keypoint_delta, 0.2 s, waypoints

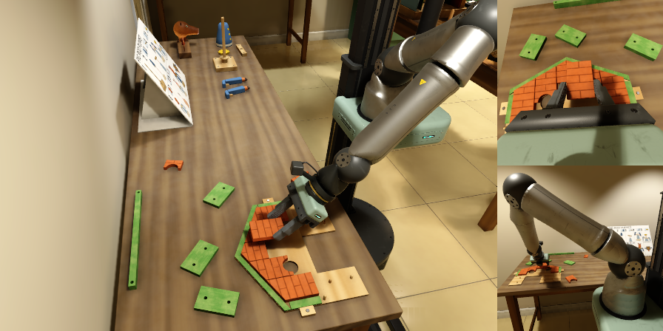R 62 631 549, -68 72 -11, -17 0 99, 52. Base. Camera 690, 0 63 77, 100 0 0

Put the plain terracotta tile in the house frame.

R530508485502501505501501484
